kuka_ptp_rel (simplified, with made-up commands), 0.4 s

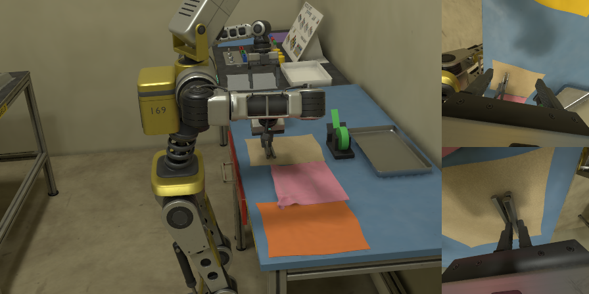R joints 88 2 -110 109 70 -49 25, 281 137 916, 1 42 -91, -100 2 0, 13. L joints 132 94 -120 122 107 -94 -57, 310 346 1063, 0 -25 -97, 100 3 -1, 90. Torso joints 463. Base. Camera 41 -1479 1713, 4 90 -44, 100 -8 -6

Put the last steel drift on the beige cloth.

R: PTP_REL {A1 0.80, A2 -0.13, A3 -0.50, A4 -1.10, A5 1.46, A6 1.06, A7 -1.27}
R: GRIP(0.0)
L: PTP_REL {A1 0.05, A2 -0.03, A3 0.05, A4 -0.04, A5 0.07, A6 -0.08, A7 0.01}
